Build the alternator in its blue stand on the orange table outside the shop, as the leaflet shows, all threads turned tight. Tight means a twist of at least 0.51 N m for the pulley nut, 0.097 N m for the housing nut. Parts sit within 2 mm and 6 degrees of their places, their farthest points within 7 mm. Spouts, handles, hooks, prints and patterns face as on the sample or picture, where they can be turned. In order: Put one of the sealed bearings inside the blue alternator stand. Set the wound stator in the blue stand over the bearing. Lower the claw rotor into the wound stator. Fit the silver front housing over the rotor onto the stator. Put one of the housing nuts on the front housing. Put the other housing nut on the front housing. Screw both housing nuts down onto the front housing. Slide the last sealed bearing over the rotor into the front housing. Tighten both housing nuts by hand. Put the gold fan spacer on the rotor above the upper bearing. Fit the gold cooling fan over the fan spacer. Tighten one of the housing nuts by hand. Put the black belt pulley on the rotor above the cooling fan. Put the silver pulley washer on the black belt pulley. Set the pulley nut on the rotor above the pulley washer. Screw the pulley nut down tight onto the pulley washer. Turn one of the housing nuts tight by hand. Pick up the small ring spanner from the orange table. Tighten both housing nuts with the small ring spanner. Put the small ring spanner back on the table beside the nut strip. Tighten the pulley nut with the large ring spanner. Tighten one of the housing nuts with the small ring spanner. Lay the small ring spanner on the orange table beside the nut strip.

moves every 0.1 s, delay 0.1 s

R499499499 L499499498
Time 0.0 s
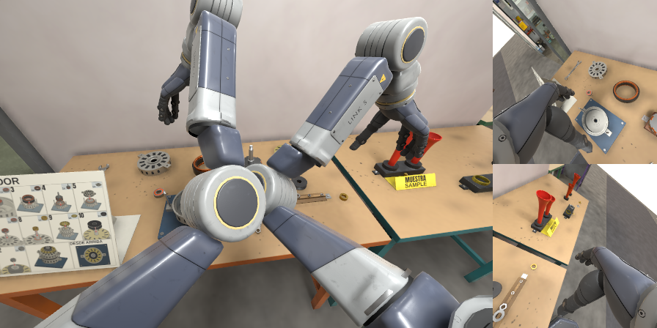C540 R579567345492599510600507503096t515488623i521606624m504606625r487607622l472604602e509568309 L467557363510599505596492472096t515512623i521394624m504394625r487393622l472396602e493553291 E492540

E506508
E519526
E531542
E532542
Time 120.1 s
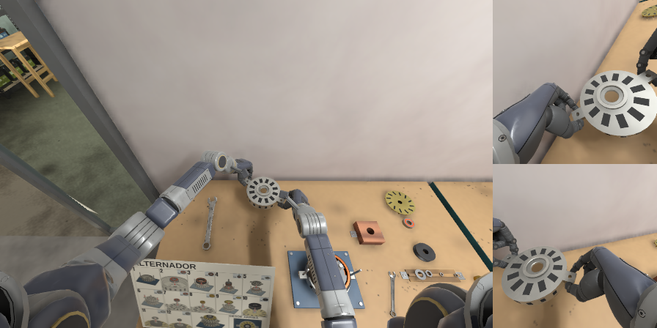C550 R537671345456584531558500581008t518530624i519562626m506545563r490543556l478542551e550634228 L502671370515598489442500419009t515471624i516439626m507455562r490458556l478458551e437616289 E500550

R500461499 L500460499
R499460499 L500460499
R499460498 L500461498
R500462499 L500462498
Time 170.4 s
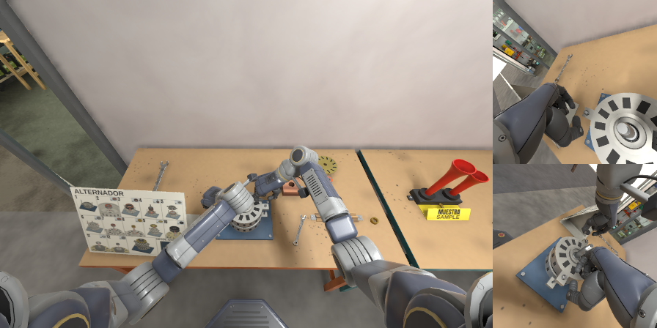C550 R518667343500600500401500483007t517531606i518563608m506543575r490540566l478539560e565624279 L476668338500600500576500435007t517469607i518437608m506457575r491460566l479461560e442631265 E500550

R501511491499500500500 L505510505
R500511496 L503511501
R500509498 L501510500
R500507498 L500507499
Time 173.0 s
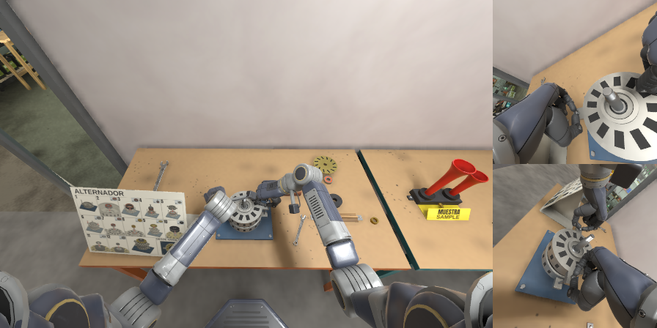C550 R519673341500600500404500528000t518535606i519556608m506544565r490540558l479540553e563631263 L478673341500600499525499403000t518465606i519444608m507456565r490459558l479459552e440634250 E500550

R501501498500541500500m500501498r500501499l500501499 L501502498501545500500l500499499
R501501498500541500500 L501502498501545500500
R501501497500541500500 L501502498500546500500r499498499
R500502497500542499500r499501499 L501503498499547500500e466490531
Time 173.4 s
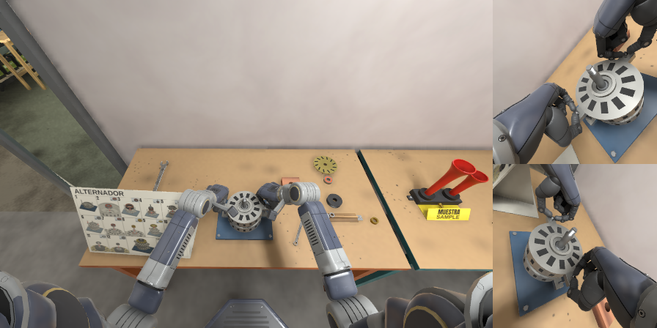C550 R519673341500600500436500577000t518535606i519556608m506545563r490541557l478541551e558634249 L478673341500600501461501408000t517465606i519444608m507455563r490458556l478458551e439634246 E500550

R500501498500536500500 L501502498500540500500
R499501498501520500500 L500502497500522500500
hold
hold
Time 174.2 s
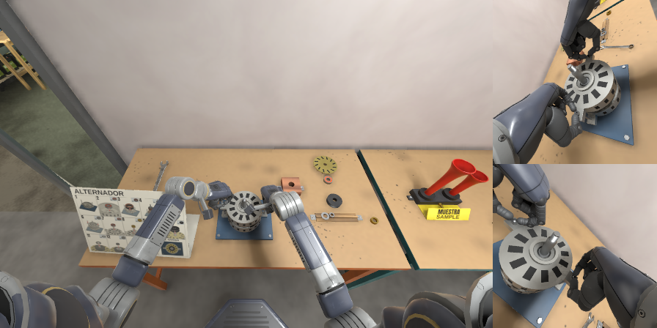C550 R520673341500600501480499598001t517535606i519556608m506545563r490542556l478541551e556635244 L478673342500600501419501441000t517465606i519444608m507455563r490457556l478458551e427630257 E500550

R499501498
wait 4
Rt500503499i501496498 L499501498t501497498i501504498
Rt500501500i500499500 L499502497500501500500t500499500i500501500
R499500498499500500500t500499500i500501500 L499501496499501501500t500502500i500499500
R498499498499497500500t500497500i499503500 L499500496499497501500t500503501i500497500
R498499498499482500500t500495501i499504500 L499500497499482500500t500505501i500497500
R500498499499466500500t500497500i499506500m500500501r500500501l500500501 L499500497500466500500t500503500i499497500
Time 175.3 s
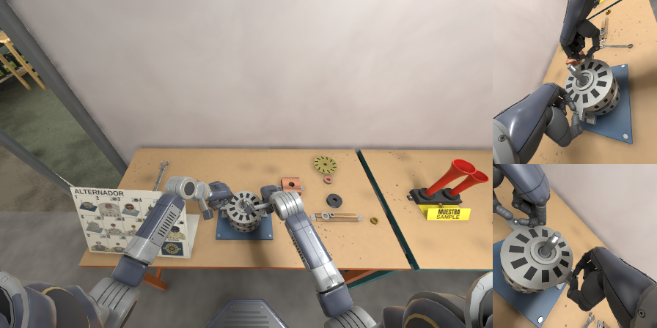C550 R519673340500600500478500598002t517533606i518557608m506545563r490542556l478541551e556635244 L478673341500600500420500440002t517466606i518442608m507455563r490457556l478458551e428630256 E500550

R501498500500458500500t500499500m500499506r500500503e509498519 L500499498501458501500i499497500
R501499500501455501500t500501500m500498507r500499503l501498505 L500499499501455501500e530507477
R500500500500454501500m500499507r500498507l501499503 L500500499500454500500m500500501
R498499500500453501500i500500499m500500505r500499505l501498504 L499500498500453501500i500499500m500501505r500501502l500500503e513501500
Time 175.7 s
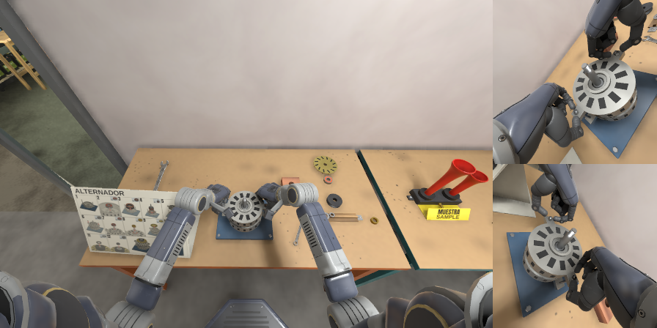C550 R519673341500600499429501570007t517531606i518563608m506543568r490542559l478541553e559634252 L478673341500600499466499406007t517469606i518438608m507455563r490457556l478458551e440634246 E500550

R498499500500453500500m500501504r500500504l501498503 L498499499501453501500m500500506r500502506l501502505
R499499499500452500500m500500502r500500502l501499503 L500499498501451501500m500500506r500501504l501503506e503498527
R498499499500450501500m500500502r500500502l500500502 L499498499501449501500t500499500m500500506r500501506
R498499499500449501500 L501498498501448501500r500501505l500500502
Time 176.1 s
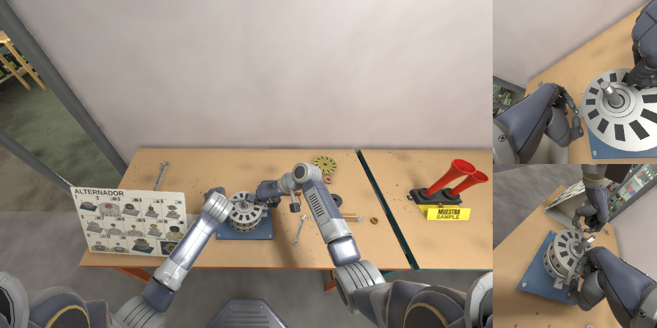C550 R519673341501600499400501507007t517531607i518563608m506543573r490540564l479538558e565628270 L477674340500600499534499406007t517469606i518437608m507456569r490459561l478460556e443634250 E500550

R499499498500447500500r500500501 L501499499501446501500r500502503l500500502
R499499498500455501500 L501499499500455500500m499500501r500500502
R499499499500477501500 L501498498500476500500r500500501
R499499498500494500500 Lm500500501
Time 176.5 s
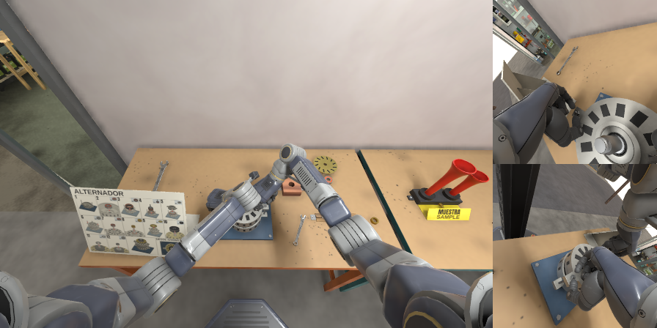C550 R518673340500600499422499438006t517531607i518563608m506543574r490540566l478539559e563616290 L478673339500600500589500454007t517468606i518437608m506456573r490460565l478461559e449630268 E500550

hold
hold
hold
hold
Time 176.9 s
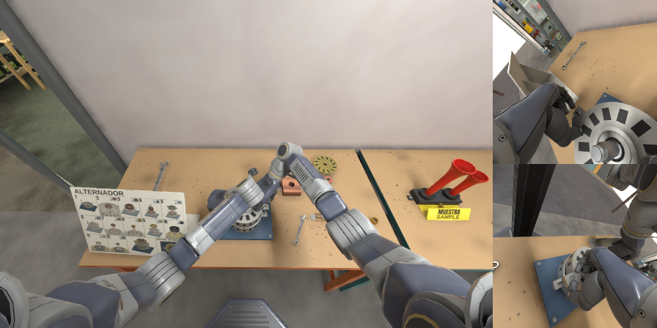C550 R518673340500600499425499434007t517531607i518563608m506543574r490540566l478539559e563615292 L478673339500600500591501459006t517468606i518437608m506456574r490460566l478461559e450629270 E500550

R500501500 L500501501
hold
hold
hold
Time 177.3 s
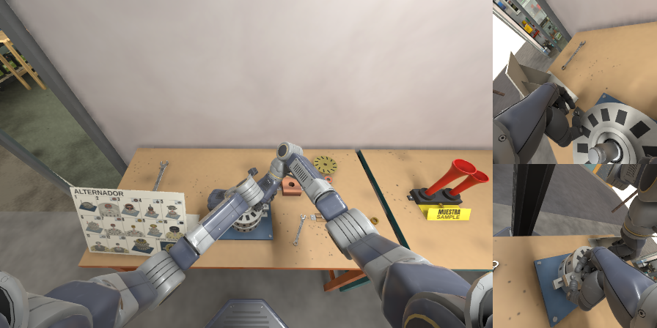C550 R518673340500600499425499434007t517531607i518563608m506543574r490540566l478539559e563615291 L478674339499600500591500459006t517468606i518437608m506456574r490460566l478461559e450629270 E500550

R500500498501500500500t500505500i500495500 Lt500496500i500505500
L499500499500500499500
Ri500495500 Li501505500
R500500499t500497500i500495500 Lt501498500i501506500
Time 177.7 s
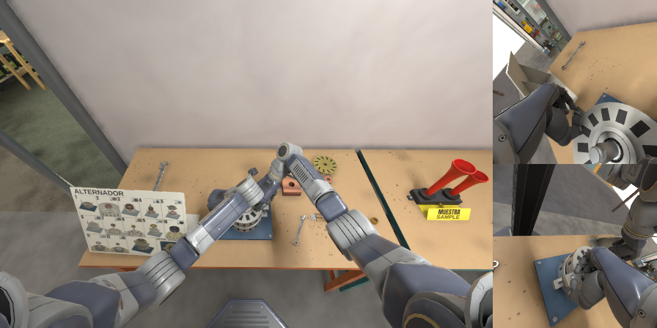C550 R518673340500600500425500434002t517535607i518559608m506543574r490540566l478539559e563615291 L478674339500600500591500459002t517465606i518441608m506456574r490460566l478461559e450629270 E500550

Ri500495500 Lt501503500
R500500499500504500500t500498500i500499500 L499500499500504500500t500501499i500502499
R501500499501523499500t501503498i501497498m500500499r500500499 L500501500500524500500t500497498i500503497m500500498r500500499l501500499
R502500500501544499500t501504498m500500497r500500497l501501498 L500501500500544500500t500497498m500500497r500500497l501500498
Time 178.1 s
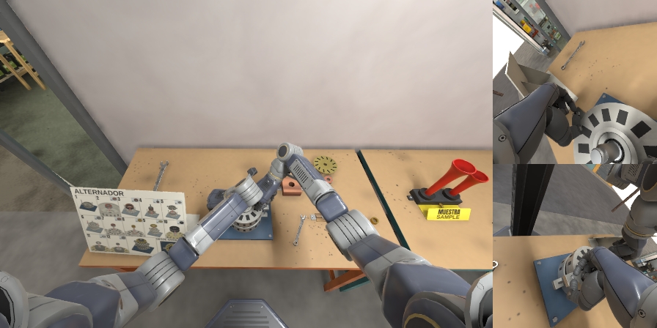C550 R518673340500600500424500435002t517532607i519556608m506543574r490540566l478539559e563616291 L478673340500600500590500457001t518467606i519445609m506456574r490460566l478461559e450629270 E500550

R502500499500552500500t501504498i501496498 L500500499500552500500t501496499i501504498m500500497
R502500499500552501500t500504499m500500497r500500497l501501498 L500500499500552500500m500500497r500499497l500499498
R502500499500548501500t501505498i501494497m500500497r500500497l500500498 L500500499500549500500
R501500498500545500500i501493497m500500497l500500498 L501501499501546500500i501506497m500500498r500499498l500500498
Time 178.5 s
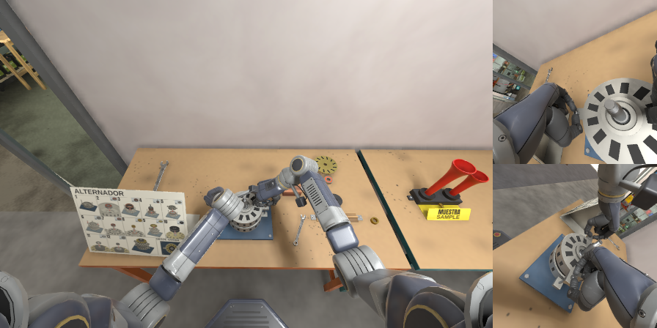C550 R519673341500600500400500500000t517534606i519556608m506543571r490540563l479540557e565628271 L478674340501600499542499409000t518465606i519444608m507456571r490460563l479460557e444634252 E500550

R501501498500543500500t501506497i501492496m500500497r500501498l500500498 L501501499501544500500t500496498m500500498r500499498l500500498
R501501498501543500500t501507497m500500497r500501498l500501498 L501500499501544500500t500495498i501507496m500500498r500499498
R501501498500543500500 L501500499501544500500t501495498i502508496m500500498r500499498l500499498
R500501498500542500500t501508497i502491495m500501498r500501498l500501498 L501501499500544500500t501494497m500500498r500500498e488498516
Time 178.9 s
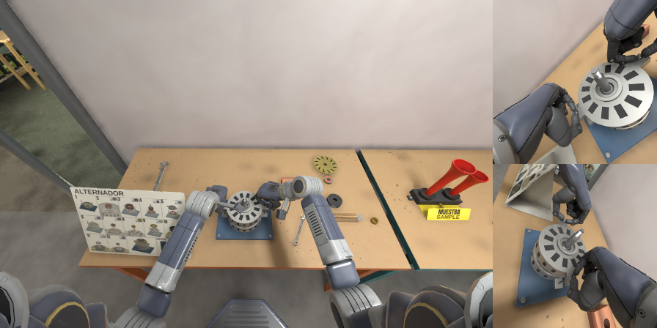C550 R519673341500600500421500562000t518535606i519556608m507543567r490541560l478540554e560634253 L478673341500600499477499403000t517465606i518444608m507456568r490458560l478460554e445635244 E500550

R500501497500542499500 L501501498500543499500i501509495m500499498r500500498
R500501497500540499500t501509496i502490494m500501498r500501498l500501498 L501501498500540499500t502493497i501510495m500499498l501500499
R499500498501525500500 L500500498500526500500t502492496m500499498r500499498
L500500497500510500500i502510494m500500498l500499499
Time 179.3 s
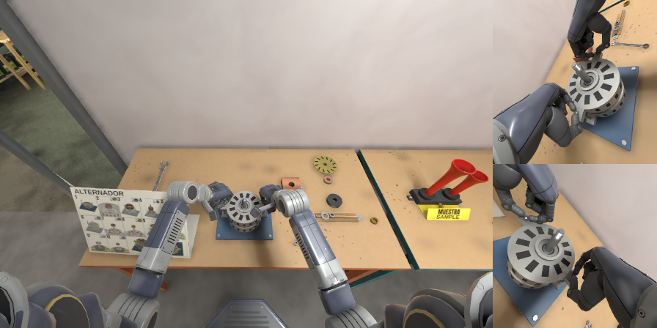C550 R520673341500600500473500596001t518535606i520556608m507544565r490542558l478541552e557635244 L478673342500600500424500435000t517465606i519444608m507455565r490458558l478459553e439633252 E500550

R498501498500501500500m500501499r500501498
hold
hold
L499499499500500500500
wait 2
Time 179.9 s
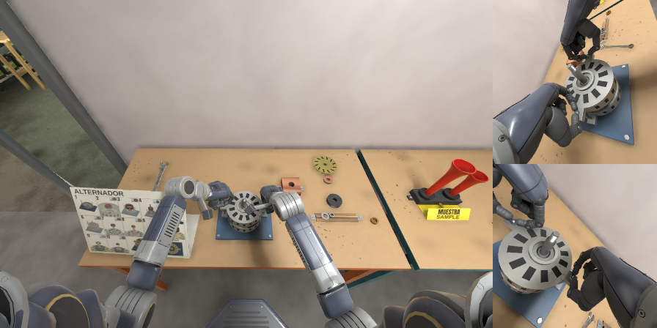C550 R520673341500600501481499598001t518534606i521556608m507545563r490543556l478542551e556635244 L478673342500600501419501441000t517464606i521444609m507455563r490457557l478458552e437633254 E500550

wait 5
Rt502509496m500500499 Lt503493496m500500499r500499499l500500499
R498501498t501504498i500495497 L499500498t501496498i499505497r500500499
Rt500499500i500501500m500500501 L500501496499501500500t500501500i500499500m500500501r500501500l500500501
R497500497499499499500t500498500i500502500m500500501 L500500496t500502500i501498500m500500501r500500501l500500501
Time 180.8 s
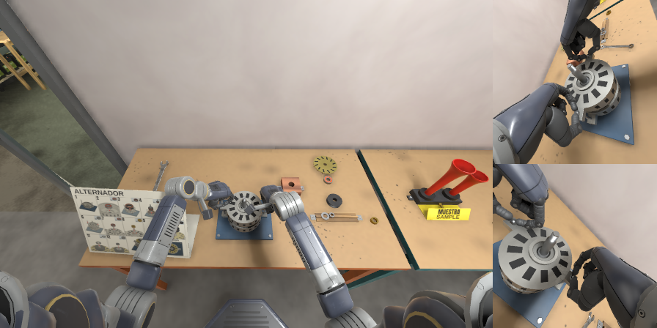C550 R520673341500600501481499598001t518534606i521556608m507545563r490543556l478542551e556635244 L478673342500600501419501441000t517464606i521444608m507455563r490457556l478458551e437633254 E500550

R497498497499496499500t500497500i500503500 L500498496499497500500t500504500i501497500
R499498499499481499500t500496500i500504500 L499498497499481500500t500505501i501496500
R500499500499465500500t500499500i499505500m500499504r500499502l500500502 L499499498500465501500t500502500i500497500
R500499500500458500500i498504500m500498507r500498506l501498505e512498520 L501499498500457501500i498497500m500501504r500501502l501502502
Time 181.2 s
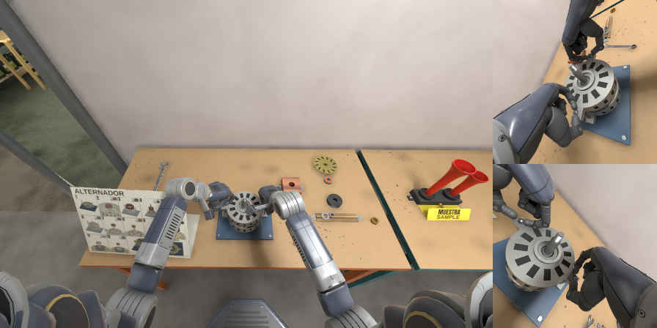C550 R519673340501600499469501595006t517531606i521559608m507545564r490543556l478542551e557635245 L478673341500600499426499433005t517468606i522440608m507455564r490457557l478458552e440634252 E500550

R500499500500456501500m500498508r500499504l500499503 L501498499501456500500m500501507r500502506l500501503e515502481
R501500500500456501500i498500499m500500505r500499502l501498505 L500499499501457501500m500501507l501502505
R499499500500456501500m500500503r500498504 L500500498500457501500i498500499m500500506r500500504
R498499499500456500500i499500500m500500502 L499500499500455501500r500500502l501501504
